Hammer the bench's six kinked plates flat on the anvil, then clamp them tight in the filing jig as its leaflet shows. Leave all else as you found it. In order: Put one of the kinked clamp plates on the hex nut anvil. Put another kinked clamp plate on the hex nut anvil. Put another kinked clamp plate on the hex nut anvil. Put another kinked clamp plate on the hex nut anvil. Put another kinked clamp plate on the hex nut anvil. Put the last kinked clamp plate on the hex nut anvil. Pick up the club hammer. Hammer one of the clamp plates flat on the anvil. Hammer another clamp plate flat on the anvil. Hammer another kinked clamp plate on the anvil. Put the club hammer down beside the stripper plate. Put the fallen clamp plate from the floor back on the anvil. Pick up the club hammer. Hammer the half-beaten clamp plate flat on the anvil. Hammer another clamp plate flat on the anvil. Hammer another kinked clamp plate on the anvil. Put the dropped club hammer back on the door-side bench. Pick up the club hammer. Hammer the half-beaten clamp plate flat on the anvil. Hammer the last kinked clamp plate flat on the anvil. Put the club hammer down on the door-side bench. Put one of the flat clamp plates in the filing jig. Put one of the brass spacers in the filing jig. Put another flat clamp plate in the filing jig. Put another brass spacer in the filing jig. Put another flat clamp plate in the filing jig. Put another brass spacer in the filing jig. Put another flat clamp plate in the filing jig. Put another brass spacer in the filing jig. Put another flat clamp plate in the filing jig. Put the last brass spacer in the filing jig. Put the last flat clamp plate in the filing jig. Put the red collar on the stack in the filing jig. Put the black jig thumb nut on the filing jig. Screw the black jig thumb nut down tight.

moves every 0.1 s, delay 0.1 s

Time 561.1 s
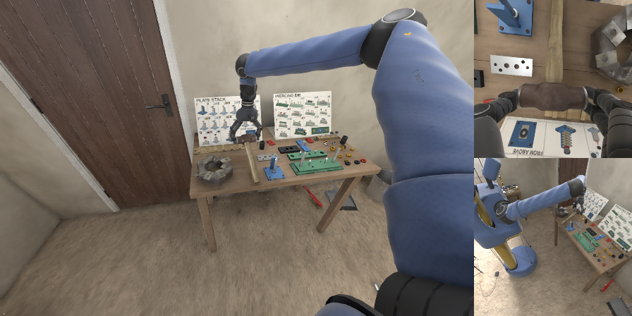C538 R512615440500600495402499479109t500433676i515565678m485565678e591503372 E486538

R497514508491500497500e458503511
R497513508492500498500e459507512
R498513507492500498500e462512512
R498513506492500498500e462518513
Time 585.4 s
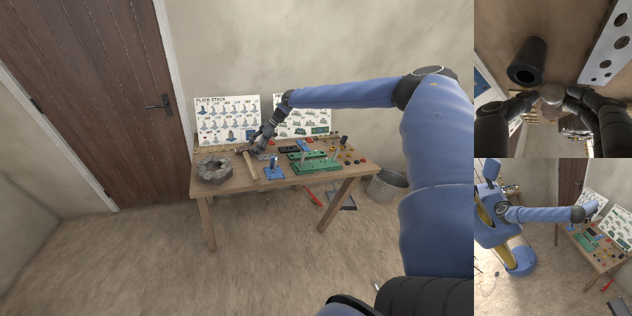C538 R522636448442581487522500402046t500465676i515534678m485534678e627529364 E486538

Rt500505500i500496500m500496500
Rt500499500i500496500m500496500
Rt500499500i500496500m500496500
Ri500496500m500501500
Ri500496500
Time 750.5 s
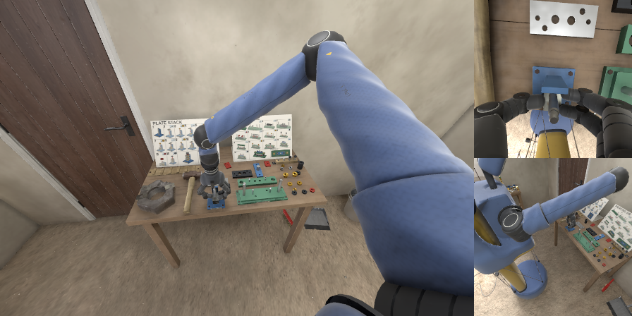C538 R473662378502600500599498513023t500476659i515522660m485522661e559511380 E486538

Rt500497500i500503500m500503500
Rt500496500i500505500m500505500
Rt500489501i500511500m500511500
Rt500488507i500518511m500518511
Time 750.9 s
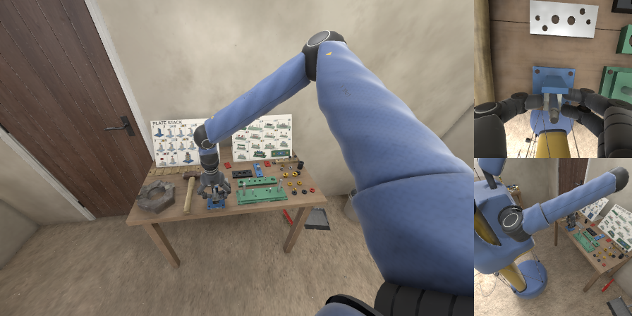C538 R473662378502600500599498513034t500470659i515527660m485527661e559511380 E486538

Rt500485514i500514513m500514513
Rt500489513
Ri500505505m500505505
hold
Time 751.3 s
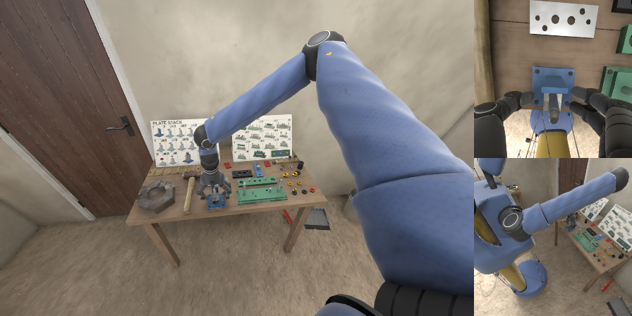C538 R473662378502600500599498513065t500455674i515542673m485542674e559511380 E486538

Rt500497501
Rt500500499i500501501
hold
hold
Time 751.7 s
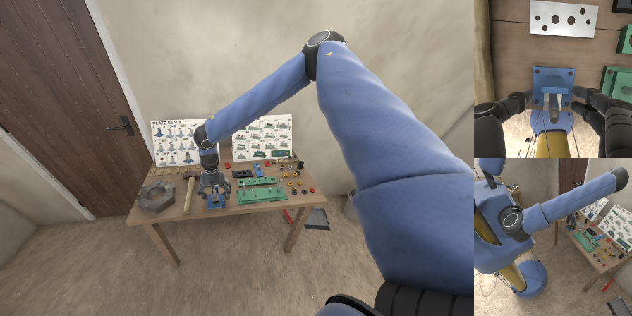C538 R473662378502600500599498513068t500454674i515545675m485544675e559511380 E486538

hold
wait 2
R499490499
R499475499
R500458499
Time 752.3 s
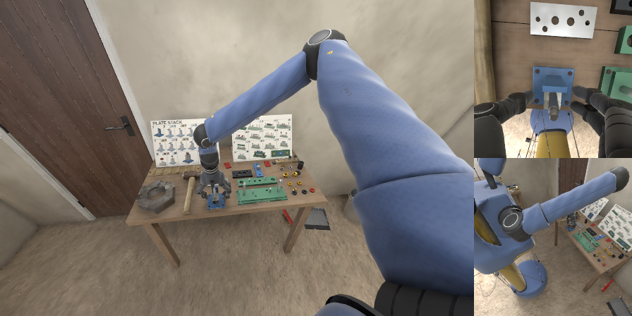C538 R473657378502600500599498513067t500454673i515545675m485544675e560508379 E486538

R501446499e514466486
R508448504499504500500e519468485
R518460512498510499500
R531478522497520498500
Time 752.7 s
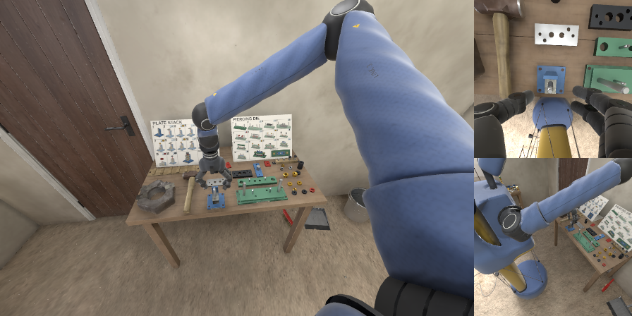C538 R477638380501600500600499506067t500454673i515545675m485544675e569495374 E486538

R542490530495530498500
R548496533494538499500
R551497534493543499500e554519496
R549496531493546500500e553520493
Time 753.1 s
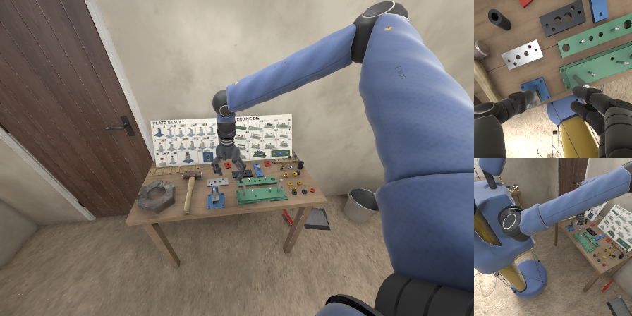C538 R496635393500600491590496456067t500454673i515545675m485544675e589501372 E486538

R545496529493546501500e554522491
R543497528493546502500e556526489
R543498527494546503500e558527485
R544498527495547505500e560529480
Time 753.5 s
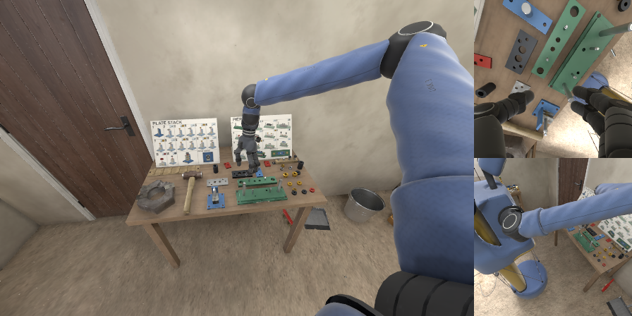C538 R516634407486598484535490407067t500454673i515545675m485544675e613510366 E486538

R543497526496546506500e561529475
R543497526497546506500e560530472
R543497525498546506500e557530469
R544497526499546507500e555528465
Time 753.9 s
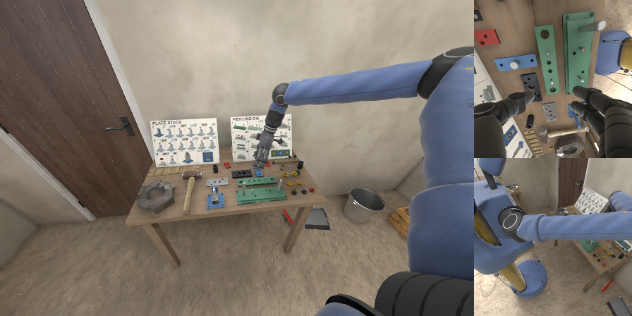C538 R532634417471595493478487403067t500454673i515545675m485544675e637522355 E486538

R545497527500546507500e552528463
R548497529502546507500e546526463
R549497530503544506500e540523465
R546497528503538505500e531520471
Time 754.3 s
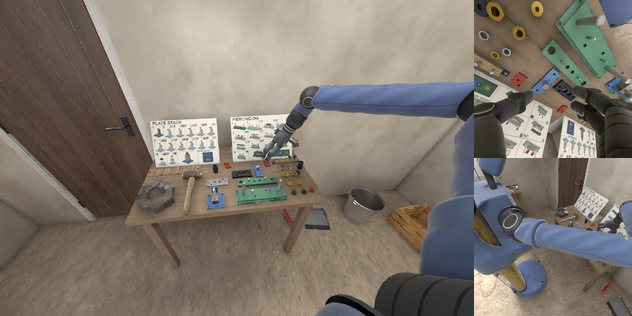C538 R551633430465592516425482436067t500454673i515545675m485544675e656531340 E486538

R540499525503530504500e521515479
R529509519503520502500e513512487
R517525511502511501500e505512496
R507535505
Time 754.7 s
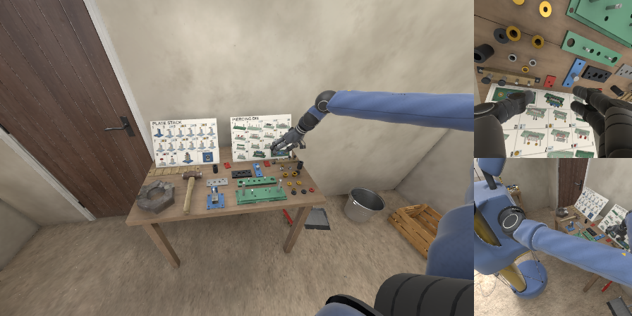C538 R564638439468590529409480463067t500454673i515545675m485544675e662536334 E486538

R502537501
R500532499
R499524498
R499515498
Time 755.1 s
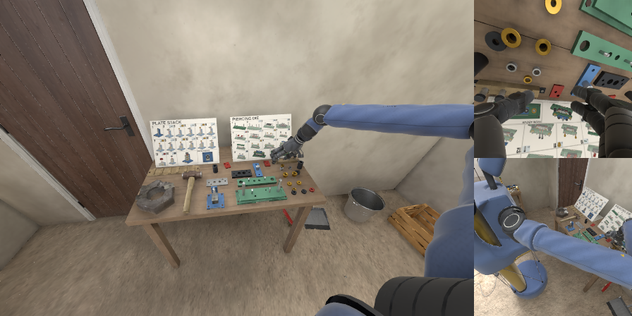C538 R565652440468590530409480463067t500454673i515545675m485544675e661541336 E486538

hold
hold
hold
R499498499
hold
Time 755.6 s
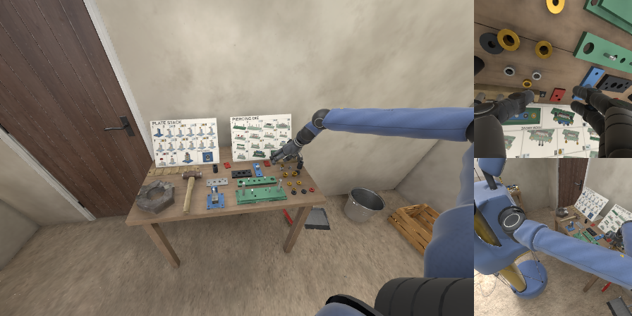C538 R565653440468590530409480463067t500454673i515545675m485544675e661542336 E486538

hold
R499506505
R498514510501501499500
R498520511e488505514
R498521508
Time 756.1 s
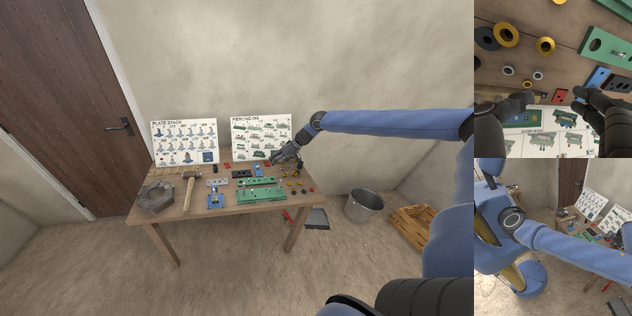C538 R565659443469590531409481464067t500454673i515545675m485544675e658543340 E486538

R499517504
R500512500
R500506498
hold
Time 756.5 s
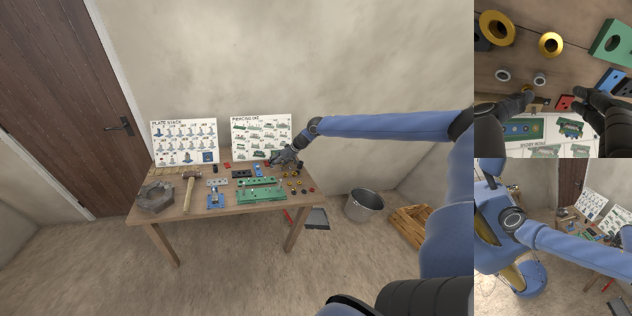C538 R565665444469590531409481464067t500454673i515545675m485544675e657545341 E486538

hold
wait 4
R499499499
R499500499
hold
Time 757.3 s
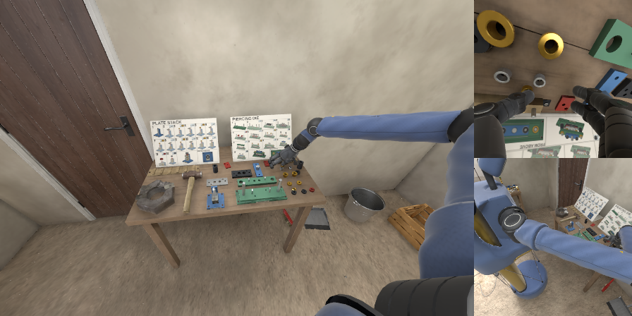C538 R565665444469590531409481464067t500454673i515545675m485544675e657545341 E486538

R498500498
Rt500499500
R496500497
R495500496
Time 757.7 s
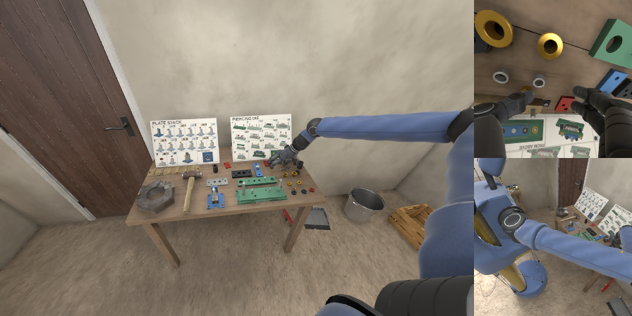C538 R565666444469590531409482464068t500454673i515545675m485544675e657545342 E486538

R494499496
R494500496t500500501
R493500497
R492500497
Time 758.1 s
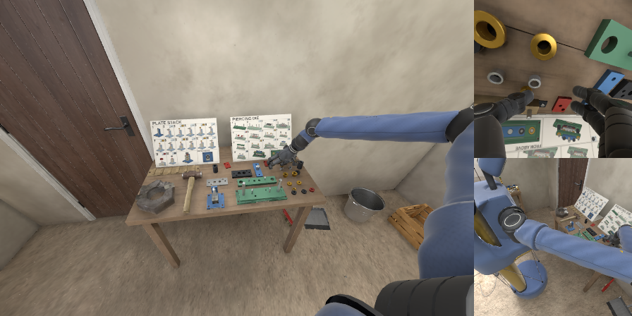C538 R562666443470590531409482464069t500453674i515545675m485544675e656545342 E486538

R492500497
R493500497t500501500
R493500496
R493500495
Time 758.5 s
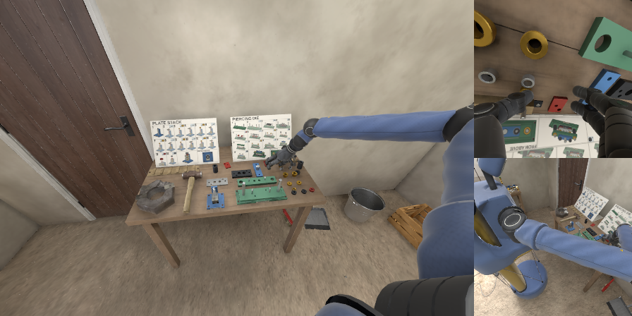C538 R560666443470590531409482464069t500453674i515545675m485544675e655545343 E486538

R493500495t500502500
R493500494
R493500494
R494499495
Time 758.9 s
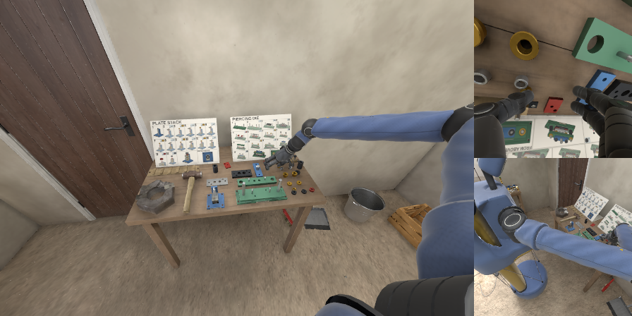C538 R557666441470590531409482463068t500454674i515545675m485544675e655546344 E486538

R496499496
hold
hold
hold
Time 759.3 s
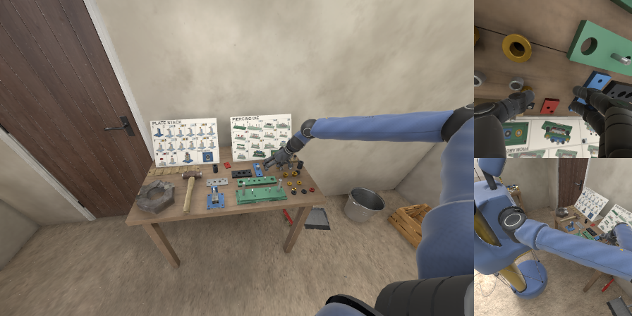C538 R556666440470590531409482463067t500455674i515545675m485544675e655546344 E486538

R499485499498500499500t500505493i500492487m500492487
R499473500496500497500t500510487i500488485m500488485
R499467501492501494500t500511486i500489487m500489488
R501472502488501490500t500508491i500496495m500496495
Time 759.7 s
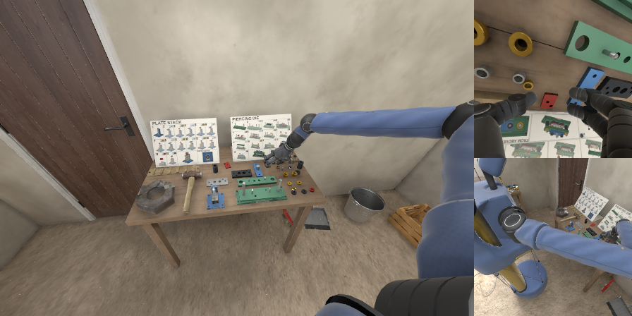C538 R556658440473593526408483465046t500464662i515533661m485533661e652541346 E486538

R506483505486501488500i500498499m500497499e461476532
R512495507486501488500t500502499i500496500m500496500
R519505508487502488500t500498504i500498500m500499500
R522509509489502489500t500496504i500496499m500497499
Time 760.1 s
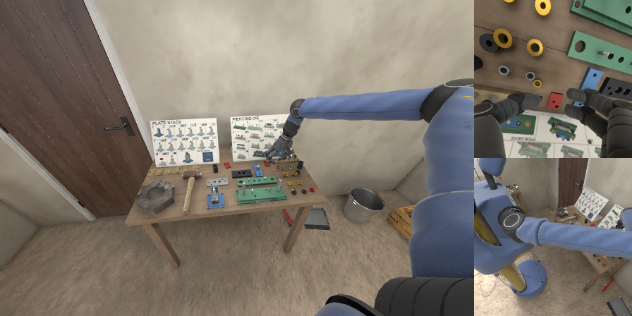C538 R562655442488599509405492469039t500468659i515530660m485529660e639534357 E486538

R519508507491501491500t500502500i500499500m500499500
R514505505494501493500t500505497m500499500
R507501502496500496500t500508496i500499500m500498500
Rt500501499i500499500m500499500
